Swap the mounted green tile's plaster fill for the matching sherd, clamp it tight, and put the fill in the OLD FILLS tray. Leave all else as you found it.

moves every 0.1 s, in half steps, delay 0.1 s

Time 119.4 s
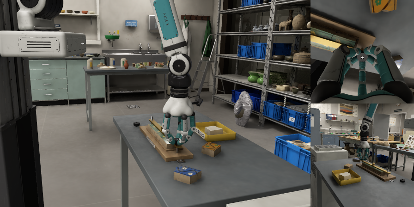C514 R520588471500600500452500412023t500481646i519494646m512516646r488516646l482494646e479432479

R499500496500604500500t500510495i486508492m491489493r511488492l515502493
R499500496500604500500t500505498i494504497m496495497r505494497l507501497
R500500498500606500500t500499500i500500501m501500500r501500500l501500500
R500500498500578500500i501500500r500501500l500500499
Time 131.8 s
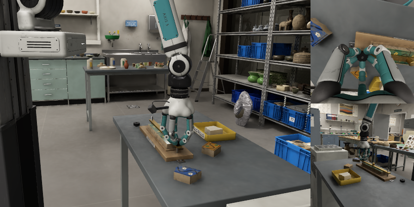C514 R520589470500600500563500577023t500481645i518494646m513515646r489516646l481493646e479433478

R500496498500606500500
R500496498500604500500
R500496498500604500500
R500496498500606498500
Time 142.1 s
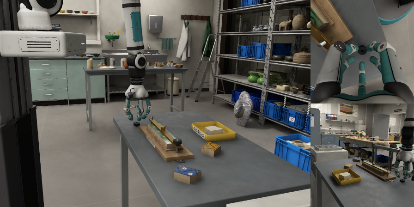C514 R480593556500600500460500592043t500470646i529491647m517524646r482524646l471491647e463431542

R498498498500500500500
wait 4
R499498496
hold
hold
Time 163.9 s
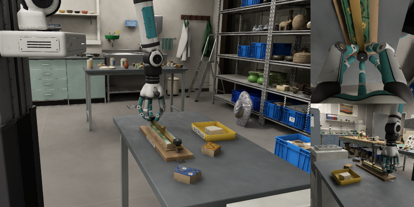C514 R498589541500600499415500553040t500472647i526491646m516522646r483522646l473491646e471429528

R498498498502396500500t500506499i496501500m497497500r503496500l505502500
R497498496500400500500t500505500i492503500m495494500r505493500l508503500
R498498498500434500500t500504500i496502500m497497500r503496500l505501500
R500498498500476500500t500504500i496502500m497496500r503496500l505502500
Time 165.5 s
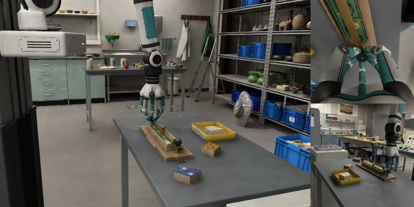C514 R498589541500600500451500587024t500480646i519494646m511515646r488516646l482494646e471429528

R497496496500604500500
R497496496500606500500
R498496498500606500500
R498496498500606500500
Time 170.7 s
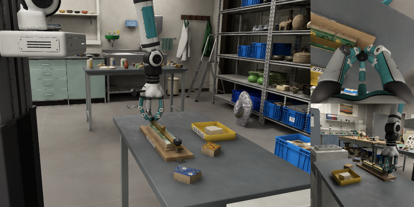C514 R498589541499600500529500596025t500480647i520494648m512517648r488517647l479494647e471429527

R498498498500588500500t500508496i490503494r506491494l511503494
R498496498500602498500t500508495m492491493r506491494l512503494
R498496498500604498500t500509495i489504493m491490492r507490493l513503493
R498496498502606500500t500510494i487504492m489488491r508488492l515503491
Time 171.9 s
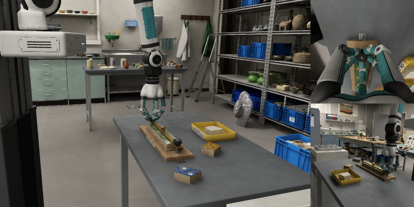C514 R498589541500600500575500434023t500481646i519494646m513515646r489516646l480494646e471429528

R498496498500566498500m490492494r504490495
R498496498500566498500
R498496498502566500500
R497496496502566500500
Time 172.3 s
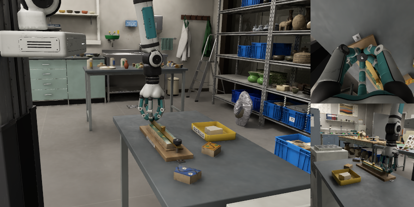C514 R498589541500600499540499409023t500481646i519494646m512515646r489516646l480494646e471429528

R498496498500566500500t500509496i489504494m489491493r505489494l513501493
R498496498500566500500t500510495i487505493m487490492r506488493l515502492
R498496498500562500500t500511494i486506492m486488490r507486491l517502491
R498496498500546500500t500512494i485506492m485488490
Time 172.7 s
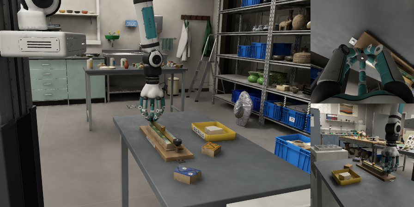C514 R498589541500600500486500401023t500481646i519493646m513515646r490516646l481494646e471429528

R498496498500530500500
R498494498500524500500i486507492m484489490r505485492
R498494498500522500500
R498496498500522500500
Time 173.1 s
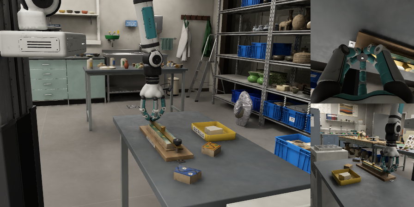C514 R498589541500600500466500406023t500481646i518492646m514514646r490517645l481495646e471429528

R497496496500524500500i486509492m482490490r504484492l516500491
R498498498500494500500
Ri487511492m480492490r502483492
hold
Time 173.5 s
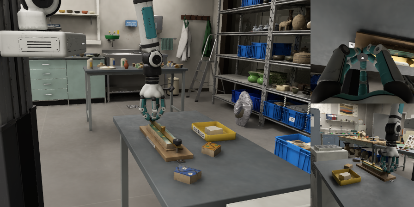C514 R498589541500600500459500409023t500481646i518492646m515514646r492517645l482494645e471429528

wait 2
Rt501508496i491506495m487492493r504489495l511500495
Rt500502499i497502499m496498499r501496499l503500499
Rt500499500i501500500m500501500r499500500l499500500
Rm500501500r499500500
Ri501500499r499500499
Rt500499499m500501499r499500499l499499499
Rt500497500i503500500m501503500r497502500l497499500
Rt500492500i507499500m503508499r494506500l492497500
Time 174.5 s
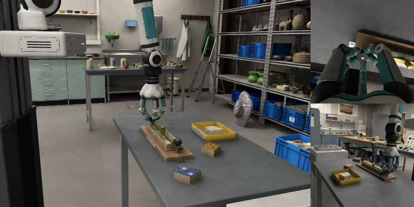C514 R497589541500600500461500408027t500479646i521492646m516515647r490519646l480494645e471429528

Rt500492500i508499500m502510500r494506501l492498501
Rt500494500i506499500m501507500
Ri503500501m500503501r497502501l497499501
hold
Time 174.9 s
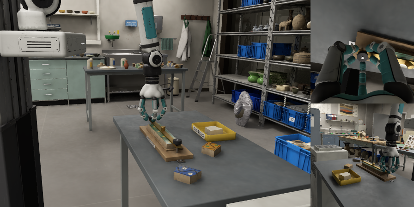C514 R497589541500600500461500408044t500470646i528491646m518525646r484524646l472491646e471429528

R500494498t500497500i503499500m501502500r497502500l497499500
R500476498t500494501i506498500m503505500r495505500l494498501
R497454496502500500500t500491501i509497500m505508500r494508500l491497501
R491430495t500489500i511496500m507509500r493509500l489496500
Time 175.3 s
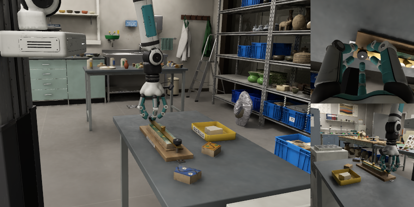C514 R498584541500600500461500408054t500465647i533489646m520528647r479528646l467489647e468425526

R485416492t500488500i511496500m507510500r493510500l488496500
R474414486t500488500i511496500m507510500r493510500l488496500
R464422479t500489500i512496500m507510500r493510500l488496500
R469440481t500489500i512496500m507510500r493510500l488496500
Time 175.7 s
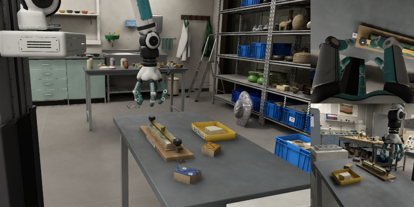C514 R493567539500600501461501408082t500450647i546485647m528539647r471539647l454485647e457410521

R478460487t500492500m506507500
R489482494t500495500
Rm502502500r498502500
R498498498
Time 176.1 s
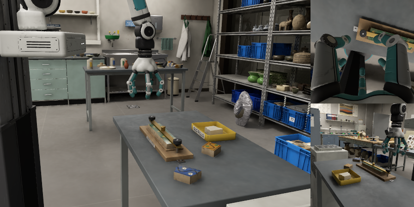C514 R490562537500600500461500408098t500443647i554482647m534546647r467546647l446482647e453406518

R498498498i501500500
hold
hold
hold
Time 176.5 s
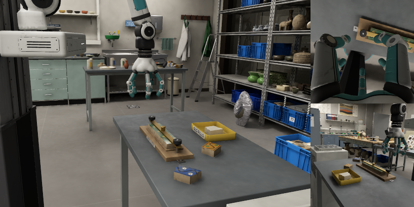C514 R490562537500600500461500408099t500442647i555482647m534546647r466546647l445482647e453406519

hold
hold
hold
hold
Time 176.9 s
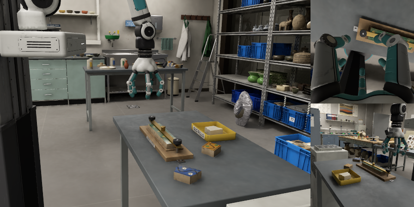C514 R490562537500600500461500408099t500442647i555482647m534546647r466546647l445482647e453406519

done
